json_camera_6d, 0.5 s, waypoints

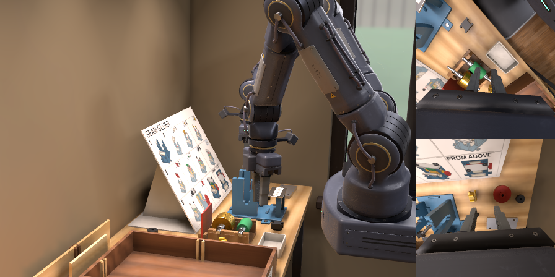R 128 69 1776, -1 98 21, 26 -20 95, 36. L 129 148 1391, -2 98 21, 40 20 -89, 22. Base. Camera 552, 2 -98 -21
{"right": {"position": [0.128, 0.069, 1.776], "rotation": [-0.966, -0.068, 0.249, 0.258, -0.200, 0.945], "gripper": 0.036}, "left": {"position": [0.129, 0.148, 1.391], "rotation": [0.915, -0.067, 0.398, 0.403, 0.195, -0.894], "gripper": 0.022}, "base": [0.000, 0.000, 0.000]}

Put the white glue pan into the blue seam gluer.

{"right": {"position": [0.128, 0.069, 1.776], "rotation": [-0.966, -0.068, 0.249, 0.258, -0.200, 0.945], "gripper": 0.036}, "left": {"position": [0.155, 0.198, 1.404], "rotation": [0.977, 0.064, -0.204, -0.213, 0.207, -0.955], "gripper": 0.022}, "base": [0.000, 0.000, 0.000]}
